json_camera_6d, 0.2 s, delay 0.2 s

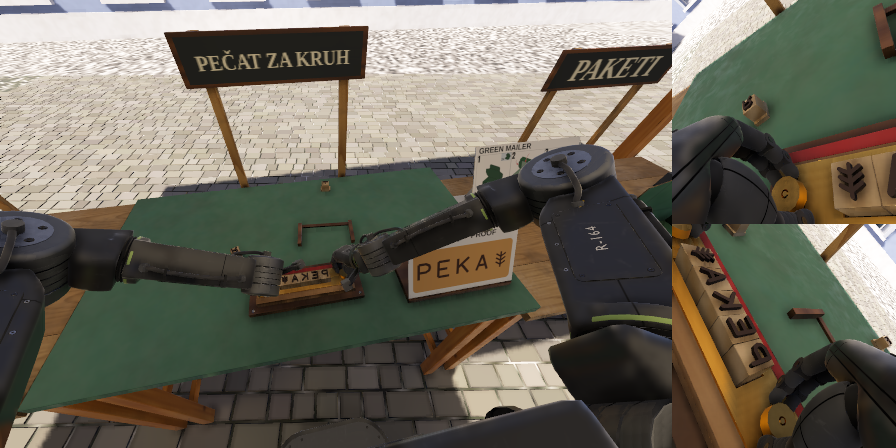R 21 133 655, 2 69 72, -60 -57 56, 24, tips 12 22 104, 20 58 105, 6 59 105, -8 33 54, -18 32 48. L -182 159 630, 3 69 72, 65 54 -54, 25, tips 15 -21 104, 20 -58 105, 5 -60 105, -8 -33 53, -18 -33 48. Base. Camera 612, 0 -69 -73
{"right": {"position": [0.021, 0.133, 0.655], "rotation": [-0.799, 0.443, -0.407, -0.601, -0.567, 0.563], "gripper": 0.024, "thumb": [0.012, 0.022, 0.104], "index": [0.020, 0.058, 0.105], "middle": [0.006, 0.059, 0.105], "ring": [-0.008, 0.033, 0.054], "little": [-0.018, 0.032, 0.048]}, "left": {"position": [-0.182, 0.159, 0.630], "rotation": [0.762, -0.480, 0.436, 0.647, 0.537, -0.541], "gripper": 0.025, "thumb": [0.015, -0.021, 0.104], "index": [0.020, -0.058, 0.105], "middle": [0.005, -0.060, 0.105], "ring": [-0.008, -0.033, 0.053], "little": [-0.018, -0.033, 0.048]}, "base": [0.000, 0.000, 0.000]}

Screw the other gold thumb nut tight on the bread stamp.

{"right": {"position": [0.021, 0.131, 0.656], "rotation": [-0.573, 0.595, -0.563, -0.820, -0.414, 0.396], "gripper": 0.007, "thumb": [0.013, 0.030, 0.102], "index": [0.019, 0.054, 0.104], "middle": [0.005, 0.054, 0.104], "ring": [-0.008, 0.034, 0.054], "little": [-0.018, 0.033, 0.049]}, "left": {"position": [-0.186, 0.157, 0.629], "rotation": [0.518, -0.618, 0.591, 0.855, 0.376, -0.357], "gripper": 0.008, "thumb": [0.013, -0.029, 0.103], "index": [0.019, -0.054, 0.105], "middle": [0.005, -0.056, 0.105], "ring": [-0.008, -0.034, 0.055], "little": [-0.018, -0.033, 0.050]}, "base": [0.000, 0.000, 0.000]}
